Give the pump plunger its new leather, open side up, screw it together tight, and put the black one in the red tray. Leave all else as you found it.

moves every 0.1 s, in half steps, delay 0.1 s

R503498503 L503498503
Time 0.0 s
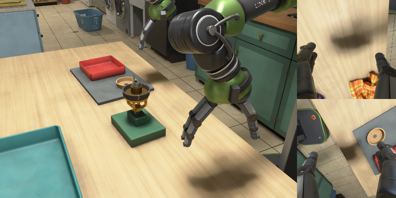C529 R509574488500600500400500491126t500425646i512574647m488574647e566492523 L537587372500600500600500509126t500575645i512426647m488426647e589501413

B503500503
B512500512
B523499523
L496500500 B533499532
B540499538
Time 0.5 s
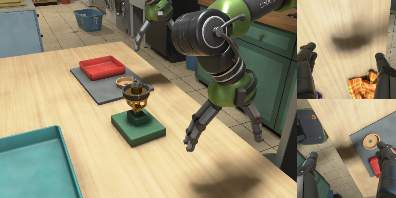C529 R506574483500600500401500487126t500425646i512574647m488574647e560491519 L538586368500600500599500512126t500575645i512426647m488426647e587501410

B543500541
B542500540
B537499536
B529499529
B519500520
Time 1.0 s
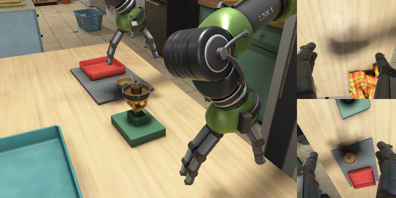C529 R485575459501600500404501473126t500425646i512574647m488574647e536492504 L534587350501600500596499526126t500575645i512426647m488426647e579501400

hold
hold
hold
hold
hold
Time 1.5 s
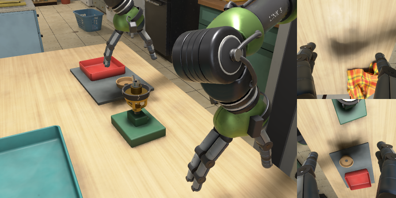C529 R484574454500600500405500470126t500425646i512574647m488574647e532492500 L536586346500600500595500530126t500575645i512426647m488426647e578502398

hold
hold
hold
hold
hold
